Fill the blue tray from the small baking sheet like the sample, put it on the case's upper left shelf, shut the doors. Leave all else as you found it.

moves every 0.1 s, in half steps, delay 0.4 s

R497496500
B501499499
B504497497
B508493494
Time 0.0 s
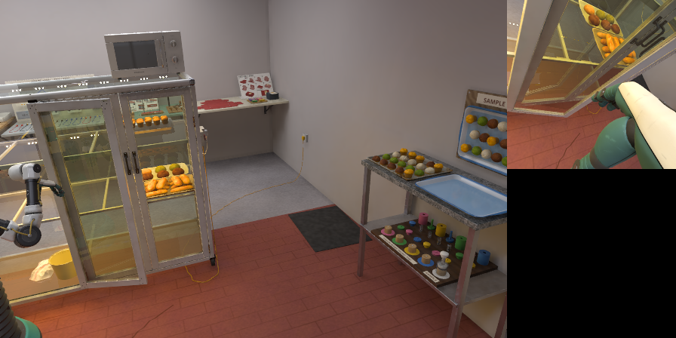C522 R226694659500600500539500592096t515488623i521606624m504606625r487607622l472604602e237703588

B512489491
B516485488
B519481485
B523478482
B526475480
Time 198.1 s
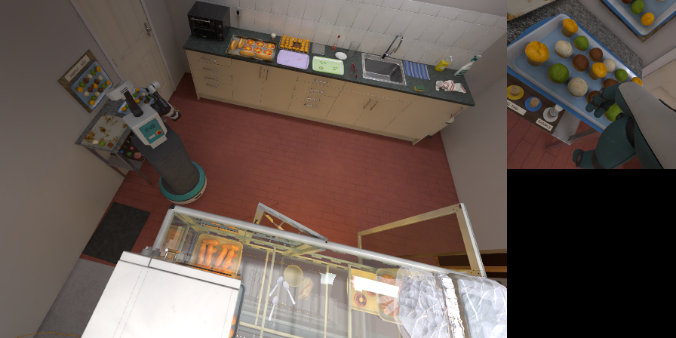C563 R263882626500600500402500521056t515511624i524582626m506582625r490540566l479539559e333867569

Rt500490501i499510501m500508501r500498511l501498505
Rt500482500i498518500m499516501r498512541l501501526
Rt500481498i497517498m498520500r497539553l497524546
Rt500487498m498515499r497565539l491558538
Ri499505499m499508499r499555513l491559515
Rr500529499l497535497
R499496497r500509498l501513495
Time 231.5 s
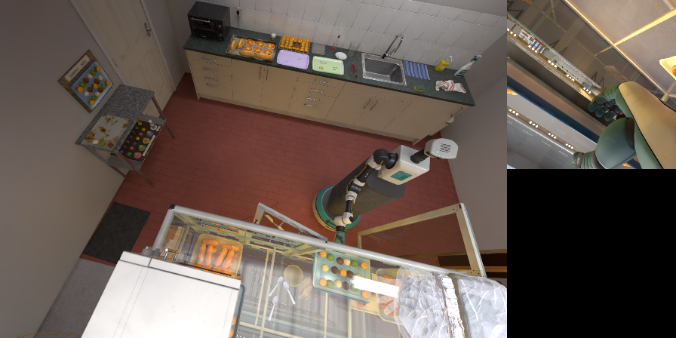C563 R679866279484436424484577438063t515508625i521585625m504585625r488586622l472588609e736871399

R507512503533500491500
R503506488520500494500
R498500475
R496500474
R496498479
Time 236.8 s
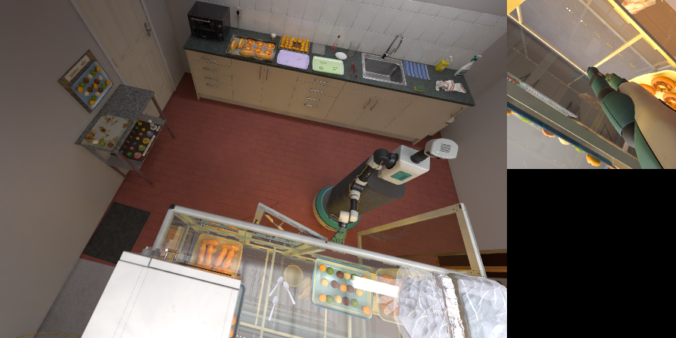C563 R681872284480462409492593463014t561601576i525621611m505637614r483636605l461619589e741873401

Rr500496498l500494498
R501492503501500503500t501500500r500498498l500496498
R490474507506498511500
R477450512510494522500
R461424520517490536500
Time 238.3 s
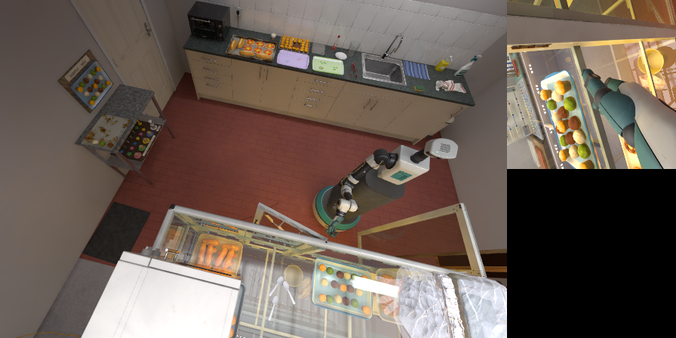C563 R663835299513499401434575490000t565596579i523581605m505584611r487578606l468568591e711862403

R488406560539480564500
R491412553539478564500
R492416547539476564500
R494420537539474564500
R493424530539472564500
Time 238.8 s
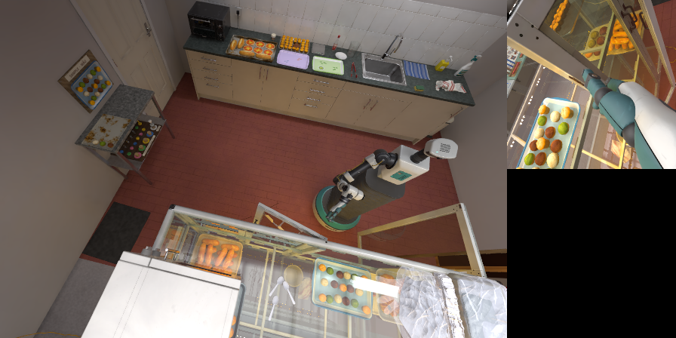C563 R657811317515542410404528497000t565596579i523581605m505584611r487578606l468568591e695849402

R495428522538470561500
R494430517538468561500
R495434515536470558500
R497440512532472551500
R499450508525478542500
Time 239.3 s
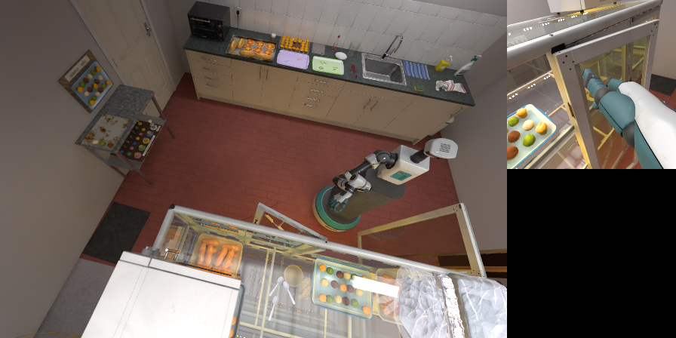C563 R653792327500573432405479476000t565596579i523581605m505584611r487578606l468568591e690836393

R499462506519484531500
R500478504512490518500
hold
hold
hold
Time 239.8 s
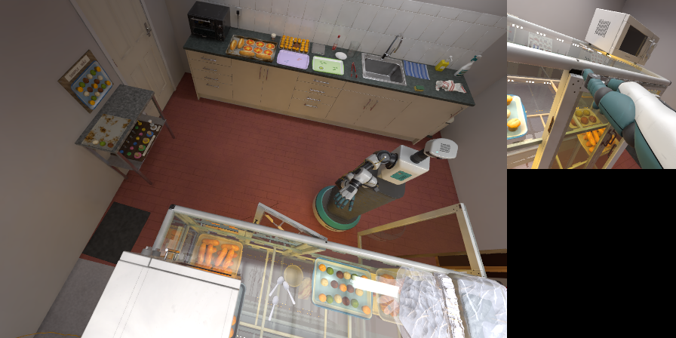C563 R651779331479585452430452447000t565596579i523581605m505584611r487578606l468568591e690825385

hold
hold
B499497502
B497493505
B495489507
B493486508
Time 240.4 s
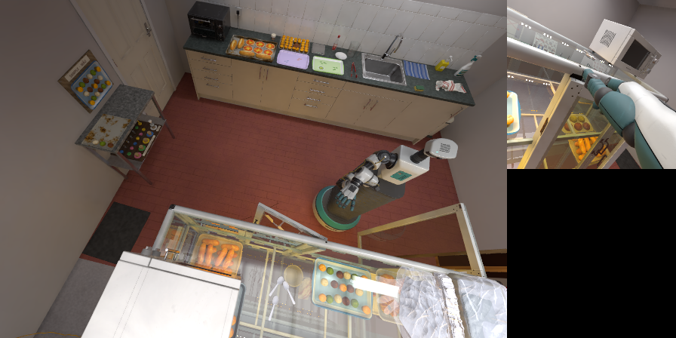C563 R650777331476585454434451443000t565596579i523581605m505584611r487578606l468568591e689825385

B491483511
B490480513
B489477515
B488474517
B487471519
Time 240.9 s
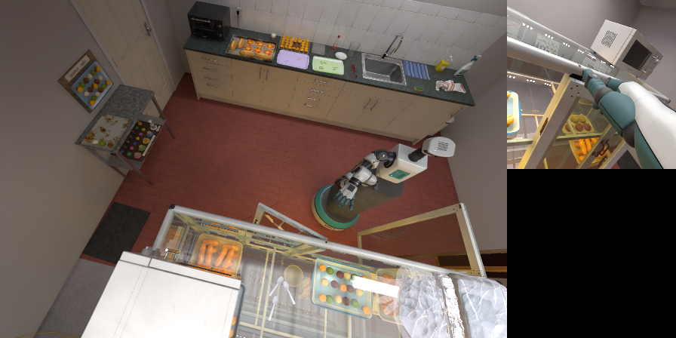C563 R648778333477585453435451442000t565596579i523581605m505584611r487578606l468568591e685825388

B485468521
B484466522
B483463524
B482462524
R504496500 B481461526
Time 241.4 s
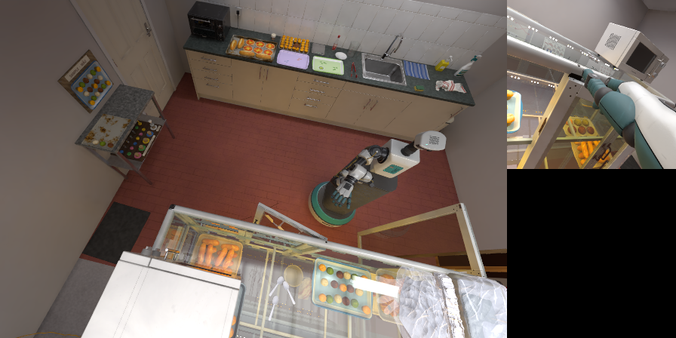C563 R643778335480585452439451438000t565596579i523581605m505584611r487578606l468568591e677825392

B480459527
B481458528
B480456528
B480455528
B479455529
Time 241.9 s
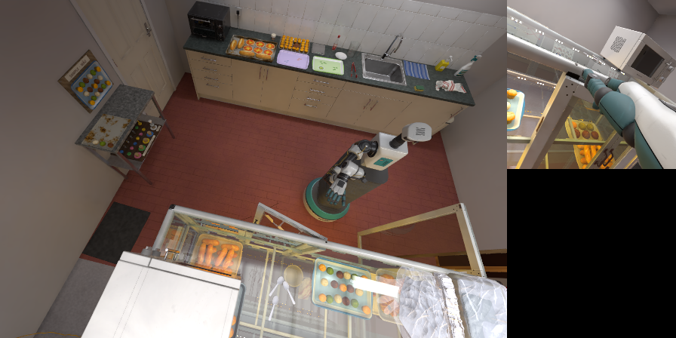C563 R635777338485585450446451432000t565596579i523581605m505584611r487578606l468568591e665825398

B479455530
B479455529
B480457528
B480457528
B481458527
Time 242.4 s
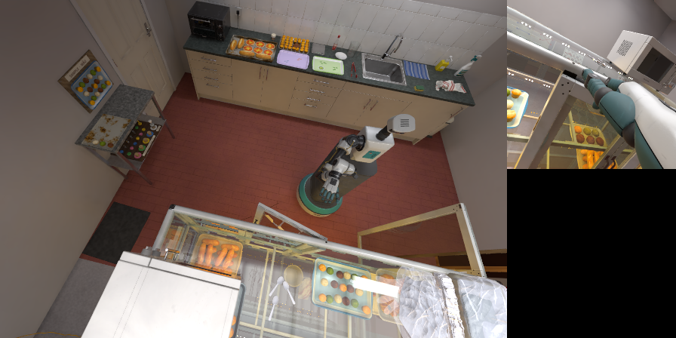C563 R628778340490585449453451427000t565596579i523581605m505584611r487578606l468568591e649825403

B481459526
B482460526
B482462525
B483465523
B484467521
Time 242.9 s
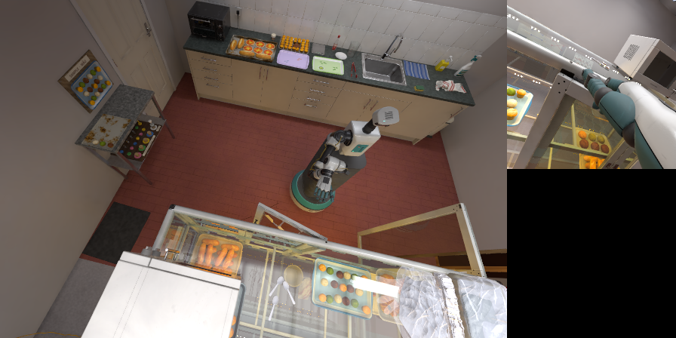C563 R619777342496585448461451422000t565596579i523581605m505584611r487578606l468568591e635825406

B486470520
B487472518
B488475516
B490478514
B491481513
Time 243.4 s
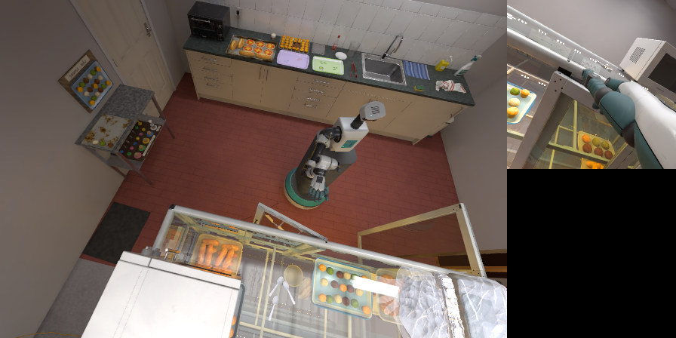C563 R612777343500585448468451419000t565596579i523581605m505584611r487578606l468568591e622825408

B493484510
B494488508
B496492506
B497495504
hold
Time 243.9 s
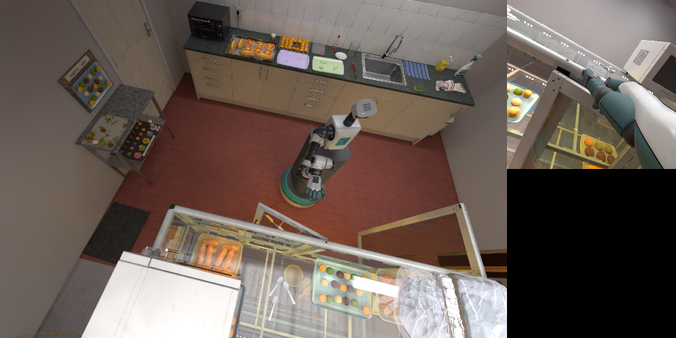C563 R607777343503585448472451418000t565596579i523581605m505584611r487578606l468568591e615825408

hold
R476498485503500499500
R446500465505500498500
R416502447507500499500
R406502440507502499500
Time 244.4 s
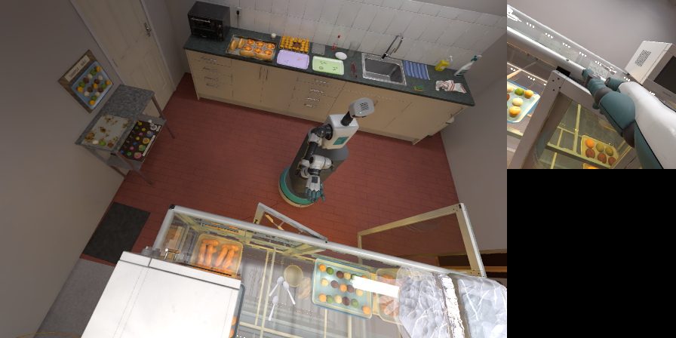C563 R607777342503585448473451417000t565596579i523581605m505584611r487578606l468568591e613825408

R402502436507502499500
R404502435508502497500
R409500439507500499500
R417500445507500499500
R429500453504502500500
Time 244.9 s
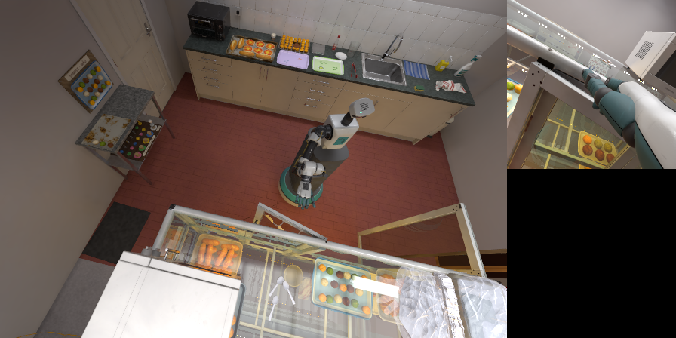C563 R588779329505589454472457414000t565596579i523580605m505584611r487578606l468568591e605816409

R443504461504502500500
R451504467504502502500
R461512474
R475528482501500503500
R487546494
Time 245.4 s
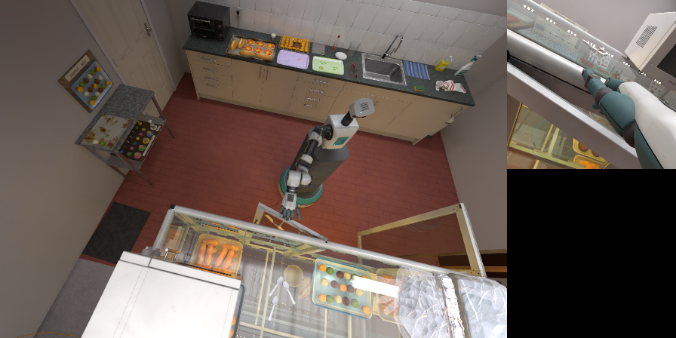C563 R567781316507591460471464412000t565596579i523580605m505584611r487578606l468568591e606797406

R500550509
R515542526
R529522548498498499500
R539504566498496499500
R548496579500494500500
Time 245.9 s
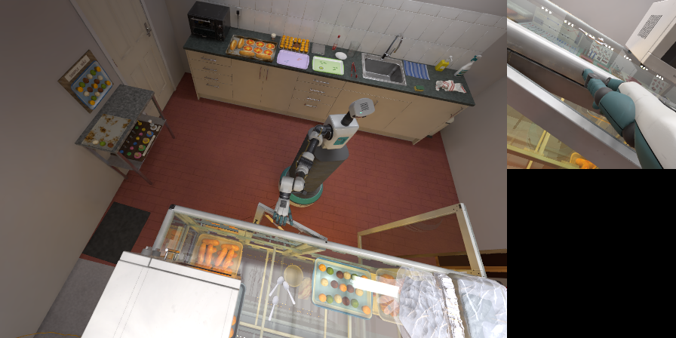C563 R561791312506592461471465411000t565596579i523580605m505584611r487578606l468568591e605795407

R561494589500492500500
R573494592500490500500i500497500
R580494586498488499500
R588496577498484499500i500496499
R595496567501480498500
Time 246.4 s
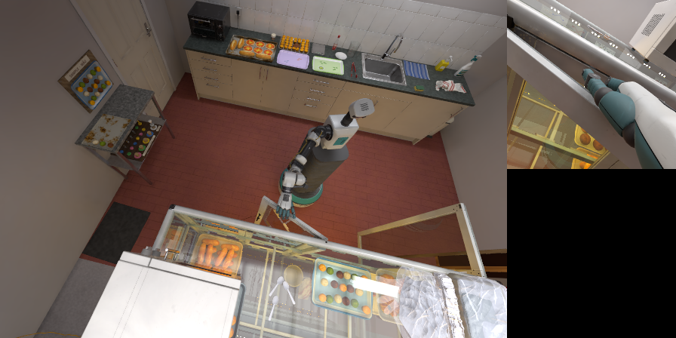C563 R572793329507592461474464410000t565596579i523583605m505584611r487578606l468569591e594817417

R602496557501478498500i499500500
R607494546501476498500
R610494534500474500500
R611496521498474499500i501499500
R614496510498472499500
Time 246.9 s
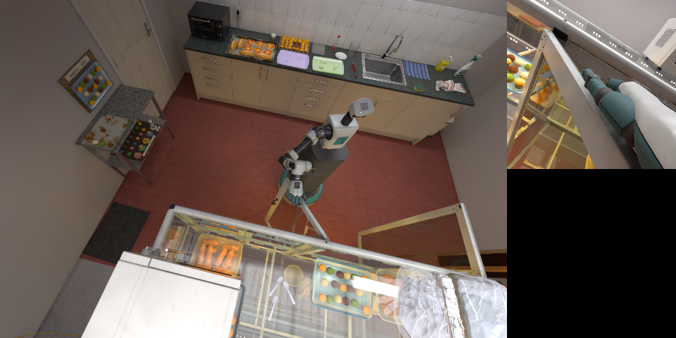C563 R592793345512592462486463408000t565596579i523580605m505584611r487578606l468568591e582823432

R614496496500472500500
R613494483500470500500
R612496469500472500500
R607496456498474499500i501501500
R601498447498476499500
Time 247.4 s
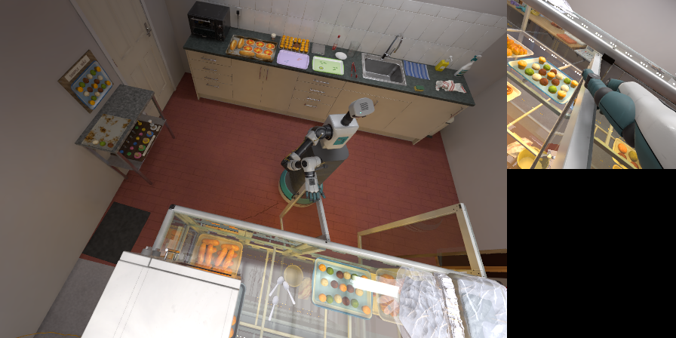C563 R619793350521591465506463407000t565596579i523580605m505584611r487578606l468568591e595830422

R592498436500478500500
R587498429499480502500
R578496423497484501500i500501500
R571498416497488501500
R559498412496492500500i499502500
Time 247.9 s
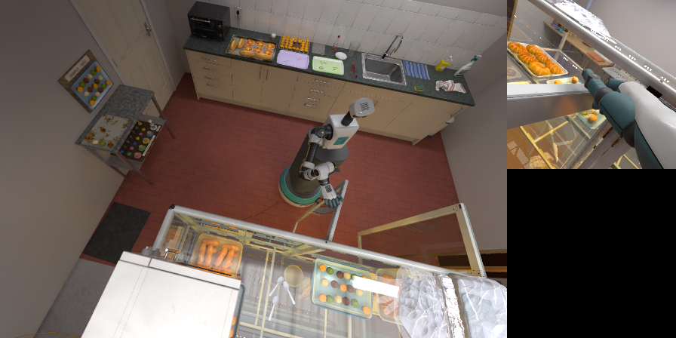C563 R647793337529591471528462412000t565596579i524580605m505584611r487578606l468568591e626831407

R549502415495494502500
R539504419492500503500i499500500m500502501
R531504426492504503500i500499500
R524504432489506504500
R518506436489508506500
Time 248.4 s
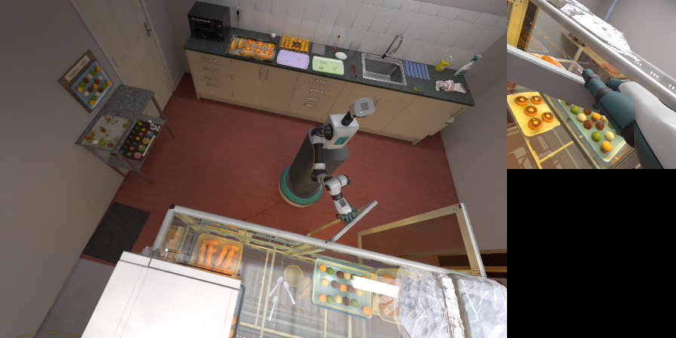C563 R662794317531591472536461415000t565596579i523581605m505583611r487578606l468568591e644821401

R514508440488510508500
R509506447489510506500
R505504454489508506500
R503502460491508505500
R503502464491508505500
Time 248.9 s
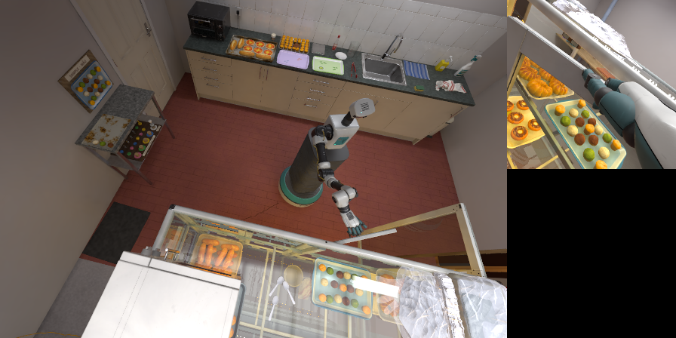C563 R667796299526590464535457417000t565596579i523580605m505584611r487578606l468568591e651812399

R502502466492506503500
R502504466494506504500
R501502468494506504500
R502502477
R503500488497502501500
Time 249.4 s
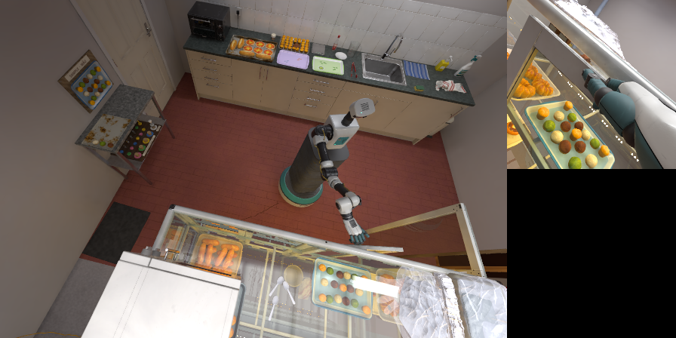C563 R668798288520588456531452418000t565596579i523580605m505584611r487578606l468568591e654805398

hold
hold
hold
hold
hold
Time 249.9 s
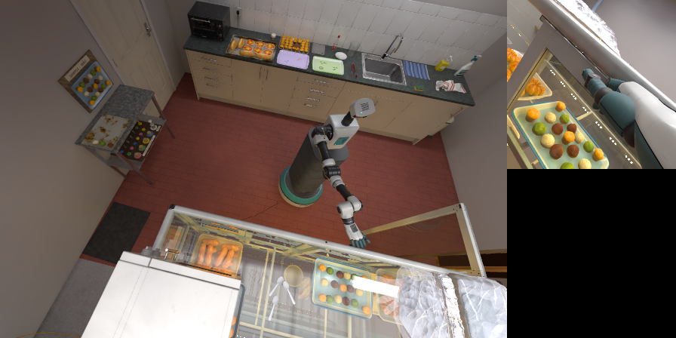C563 R668799282517587453530450419000t565596579i523580605m505584611r487578606l468568591e655798398

R502496505
hold
hold
hold
R507496527
R512496551
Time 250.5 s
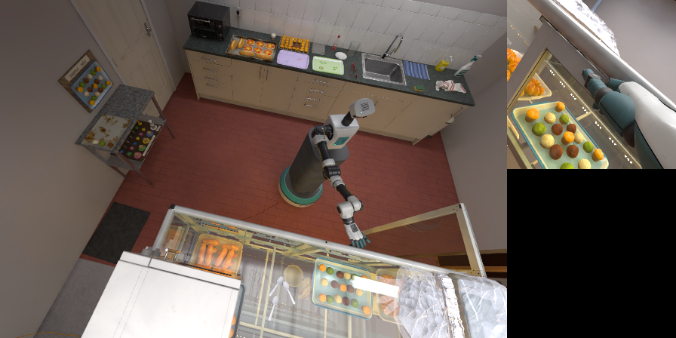C563 R668799282517587453530450419000t565596579i523580605m505584611r487578606l468568591e655799398

R508494574
R496484586
R478476593501502498500
R459468591503506493500
R444460587505508489500
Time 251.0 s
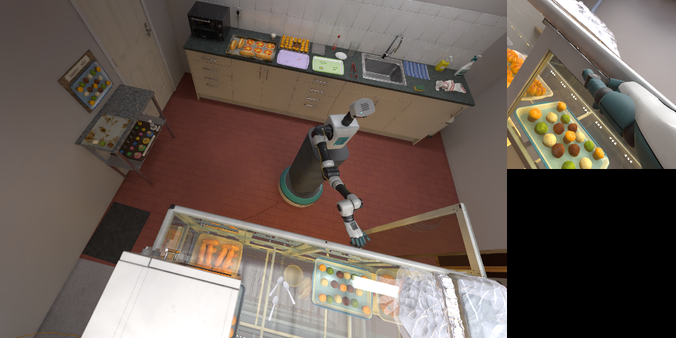C563 R669799288517587453530450419000t565596579i523580605m505584611r487578606l468568591e656811399

R438458580505508489500
R434456578504508491500
R435456576504508491500
R437454577504508491500
R437456577504506491500
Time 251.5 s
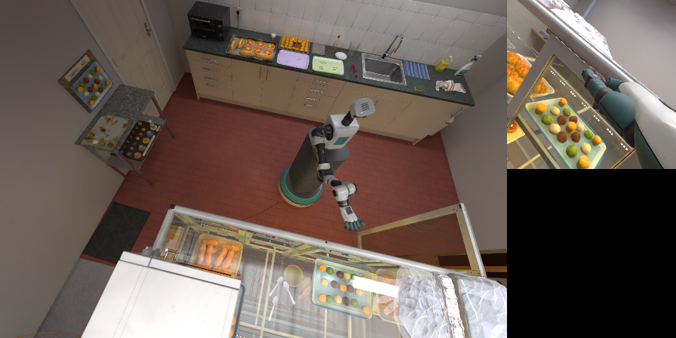C563 R660792310520586453523449417000t565596579i523580605m505584611r487578606l468568591e650824402

R438458575503506493500
R443462569503506493500
R460470550502504495500
R481482527
hold
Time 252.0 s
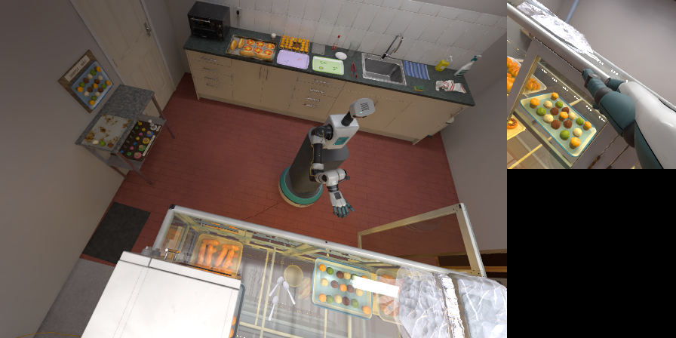C563 R644782328524585454514450415000t565596579i523580605m505584611r487578606l468568591e633825403

hold
hold
hold
hold
hold
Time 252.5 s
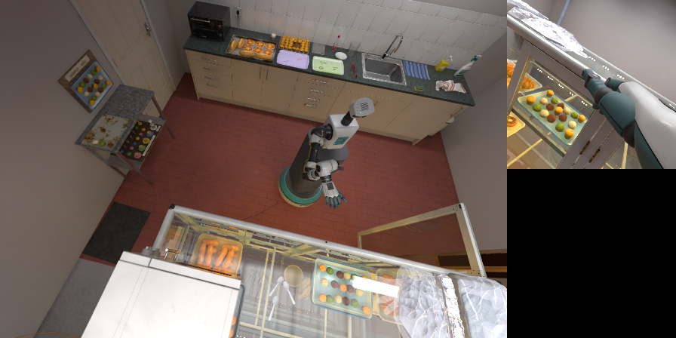C563 R636778336525585454510451414000t565596579i523580605m505584611r487578606l468568591e626824404

R501498503
hold
hold
hold
B501502503
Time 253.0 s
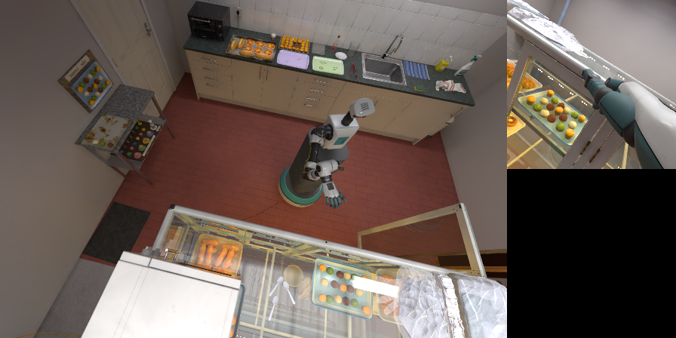C563 R636778336525585454510451414000t565596579i523580605m505584611r487578606l468568591e626824404

B506508511
B513518523
B520529536
R519498491 B525538546
B530546555
B533551561
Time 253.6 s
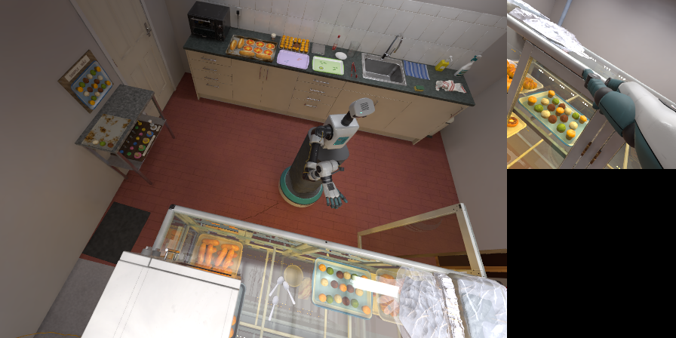C563 R640778335527585454512450414000t565596579i523580605m505584611r487578606l468568591e633824400

B535554566
B536555568
B535556568
B534554565
B532550560
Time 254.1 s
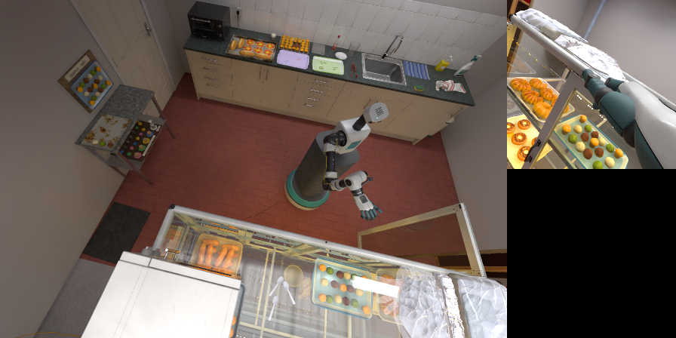C563 R698778317534585461529451418000t565596579i523580605m505584611r487578606l468568591e679824379

B528542552
B523536544
B517526533
B511516521
B505506509
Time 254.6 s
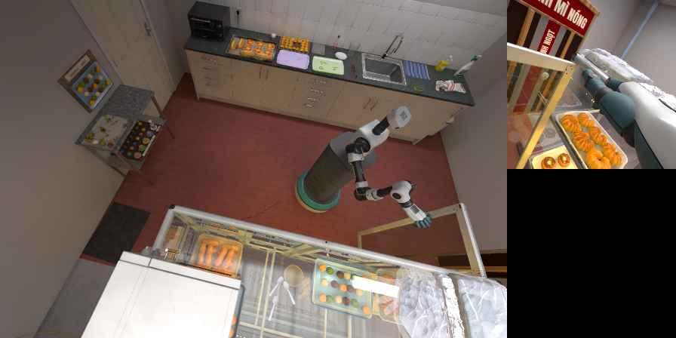C563 R770778311542585470547451427000t565596579i523580605m505584611r487578606l468568591e733824367

hold
hold
hold
hold
hold
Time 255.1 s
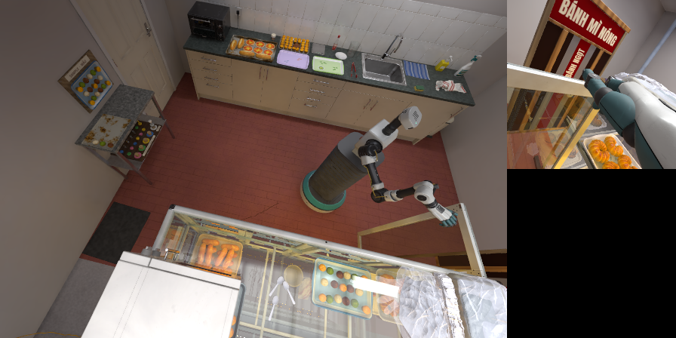C563 R795778314545585474553451431000t565596579i523580605m505584611r487578606l468568591e749824366

hold
hold
hold
R530498501501494503500
R566498499503488503500
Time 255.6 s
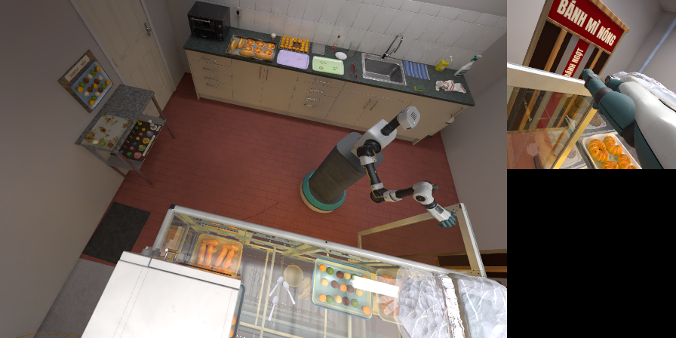C563 R795778314545585474553451431000t565596579i523580605m505584611r487578606l468568591e751824366

R602500498504480506500
R614500496504478506500
R618502496504476506500
R616502495504476506500
R617500493504478506500
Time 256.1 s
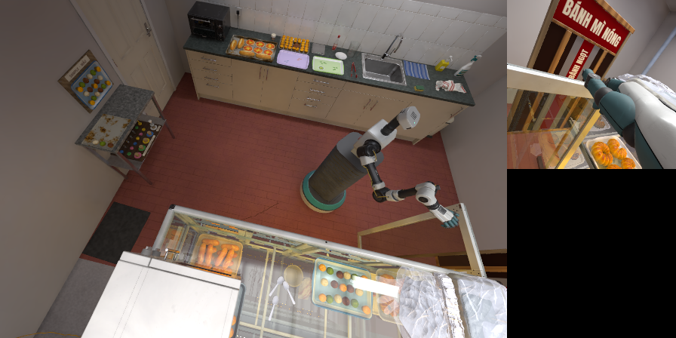C563 R802778313545586478558453433000t565596579i523580605m505584611r487578606l468568591e760820369

R615500492504478506500
R607500495502480505500
R598500496503480503500
R585504496503484503500
R574512496503486503500
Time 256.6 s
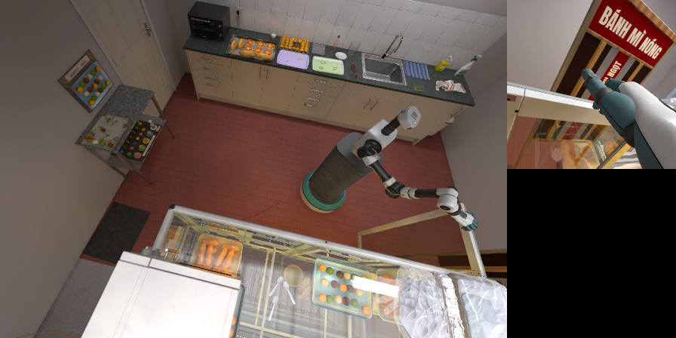C563 R832780311543590491573460445000t565596579i523580605m505584611r487578606l468568591e776806374

R554524498502490501500
R530540501
R503550503
R476546509498504499500
R451528517498506499500
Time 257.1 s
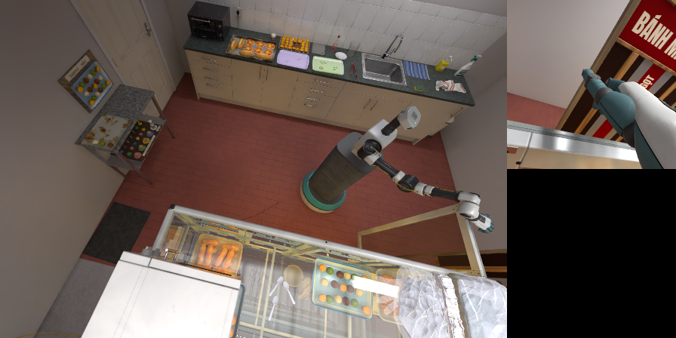C563 R854782310539592500583465456000t565596579i523580605m505584611r487578606l468568591e781786378

R427512526498508499500
R411500532500510500500
R394498531500514500500
R386496525501516498500l500495498
R387496517501518498500
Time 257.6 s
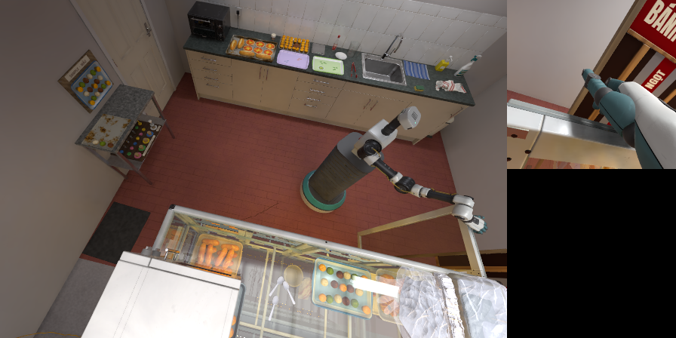C563 R851792312540592499582464456000t565596579i523580605m505584611r487578606l468571592e780807377

R388496509501518498500
R393496498500520500500
R396496488500520500500l500501501
R398496478500520500500
R395498470498520499500
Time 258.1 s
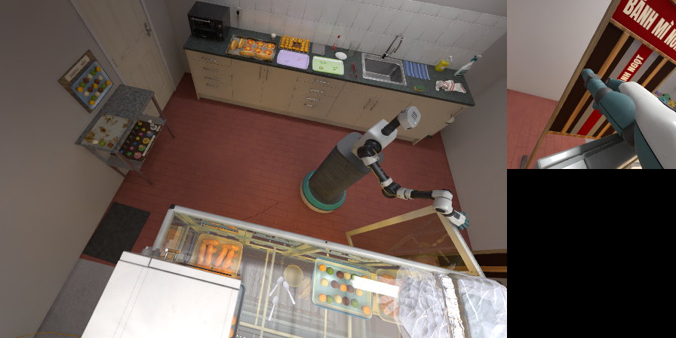C563 R824793317541591494575463445000t565596579i523580605m505584611r487578606l468567590e767824374

R399498461497520501500
R400500453496520500500
R408500446494518499500
R418504439493518501500
R427506434490516502500
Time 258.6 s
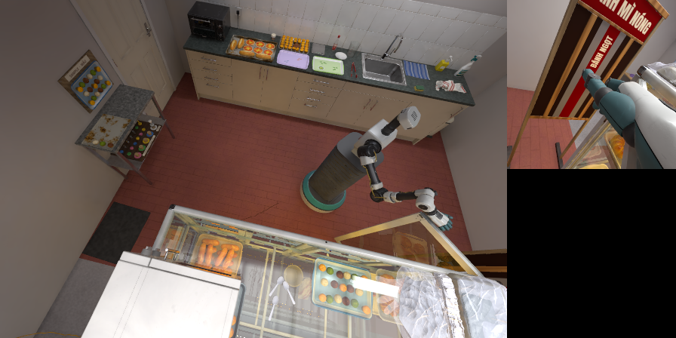C563 R798794311539591486564462434000t565596579i523580605m505584611r487578606l469569591e745829367

R433508430488514503500
R441506432488512503500
R449506433490510502500
R460504443490508502500
R468504449492506503500
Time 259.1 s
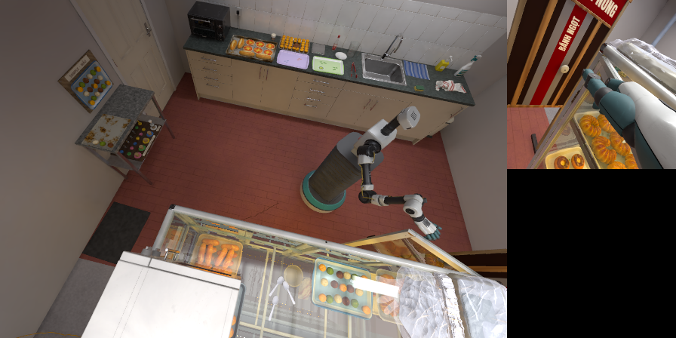C563 R776795295536590475554458427000t565596579i523580605m505584611r487578606l468568591e726828364

R476502452492506503500
R477502453492504503500
R478502451492504503500
R476502452493504501500
R480502456493504501500
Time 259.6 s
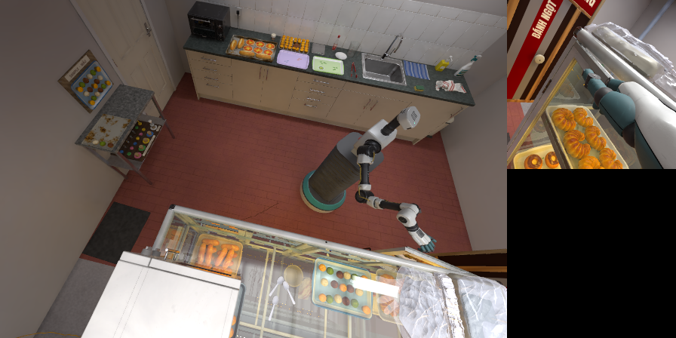C563 R765797278531589466550454427000t565596579i523580605m505584611r487578606l468568591e722824363

R481500463495504502500
R491498481
R497496497497502501500
R500498500
Rl499502500
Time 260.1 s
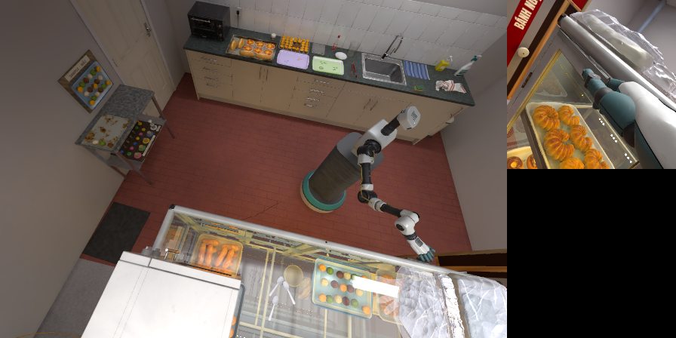C563 R759799264528587459548450428000t565596579i523580605m505584611r487578606l468568591e724820361

hold
R503496519l498502500
R510496546l498502500
R518496578
R522496602
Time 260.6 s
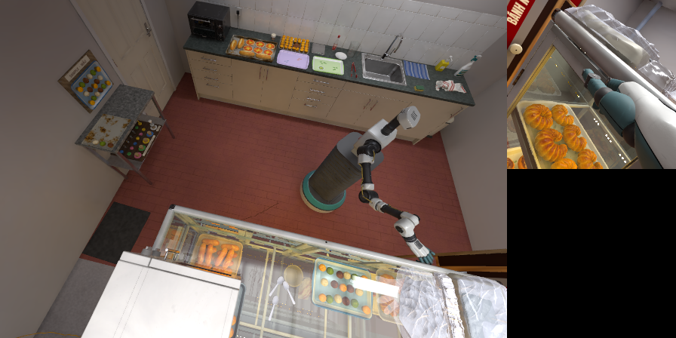C563 R758799263528586458548449428000t565596579i523580605m505584611r487578606l470567591e725820362

R525494614l501499500
R526494617
R526496608
R524498598
R516498571
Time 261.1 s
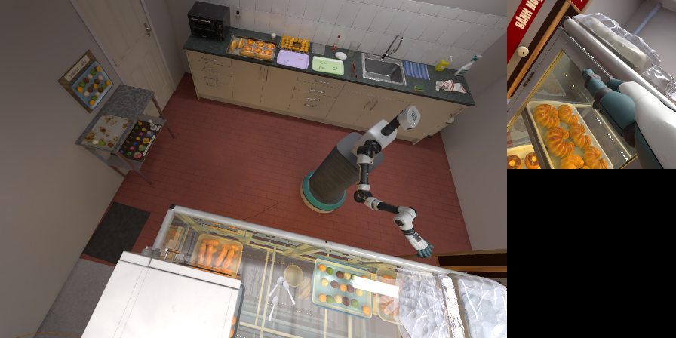C563 R761799278528586458548449428000t565596579i523580605m505584611r487578606l468569591e715830366

R508498536
hold
R503496503
hold
hold
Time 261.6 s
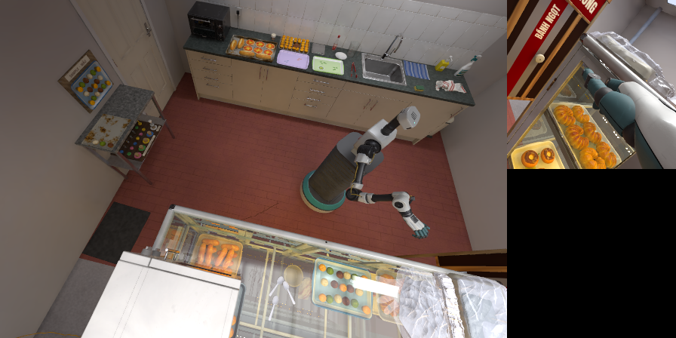C563 R766799301528586458548449428000t565596579i523580605m505584611r487578606l469568591e708835370

hold
hold
hold
hold
hold
